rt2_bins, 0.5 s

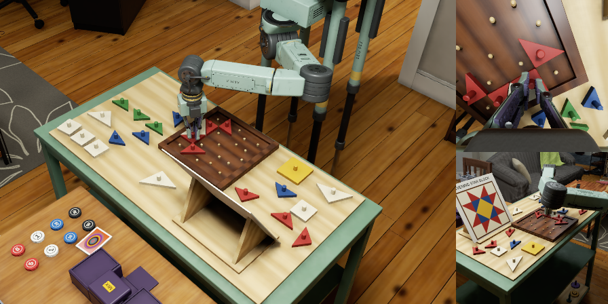R 642 -5 877, 0 0 -100, 86 -51 0, 10. Base. Camera 1541 945 2038, -54 -48 -69, -68 73 3

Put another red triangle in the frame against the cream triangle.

0 128 128 128 128 128 128 203 128 128 128
